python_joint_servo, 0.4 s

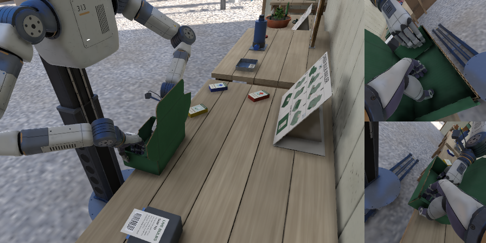R joints -1 51 -42 117 -115 55 124, 282 -159 51, 0 -1 -100, -2 100 -1, 28, tips 15 27 124, 20 69 125, 4 70 125, -13 68 121, -28 68 109. L joints 46 32 -99 101 52 -33 -13, 332 -6 17, 1 0 -100, -3 100 0, 51, tips 15 -15 124, 20 -83 125, 4 -77 125, -13 -80 121, -27 -82 109. Torso joints 828. Base. Camera 793 -682 688, -38 72 -58, 91 41 -7
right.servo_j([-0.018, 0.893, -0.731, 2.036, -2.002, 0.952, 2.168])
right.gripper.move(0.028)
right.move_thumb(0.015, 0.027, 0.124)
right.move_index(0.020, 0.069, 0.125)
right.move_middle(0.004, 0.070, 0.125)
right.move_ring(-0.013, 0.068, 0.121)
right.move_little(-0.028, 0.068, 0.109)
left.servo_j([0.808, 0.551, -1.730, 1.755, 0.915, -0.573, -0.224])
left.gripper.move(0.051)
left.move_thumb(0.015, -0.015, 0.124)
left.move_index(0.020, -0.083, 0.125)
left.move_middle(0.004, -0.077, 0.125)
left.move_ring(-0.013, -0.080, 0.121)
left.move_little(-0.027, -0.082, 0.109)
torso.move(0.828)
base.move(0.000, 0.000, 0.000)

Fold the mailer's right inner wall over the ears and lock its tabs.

right.servo_j([-0.050, 0.927, -0.696, 1.995, -1.828, 0.879, 2.016])
right.gripper.move(0.005)
right.move_thumb(0.017, 0.042, 0.120)
right.move_index(0.021, 0.060, 0.123)
right.move_middle(0.004, 0.065, 0.124)
right.move_ring(-0.012, 0.064, 0.121)
right.move_little(-0.028, 0.066, 0.109)
left.servo_j([0.799, 0.547, -1.743, 1.725, 0.922, -0.561, -0.241])
left.gripper.move(0.035)
left.move_thumb(0.015, -0.019, 0.124)
left.move_index(0.021, -0.079, 0.125)
left.move_middle(0.004, -0.078, 0.125)
torso.move(0.827)
